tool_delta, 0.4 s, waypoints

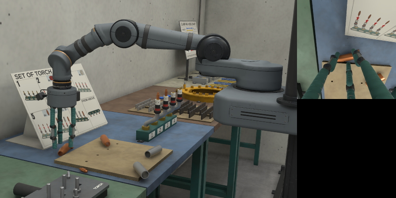R -293 449 1331, -2 100 1, -39 -1 92, 48. Base. Camera 475, 1 21 98, 100 -3 0

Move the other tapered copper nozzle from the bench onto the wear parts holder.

R500501519500501500500 B500500500
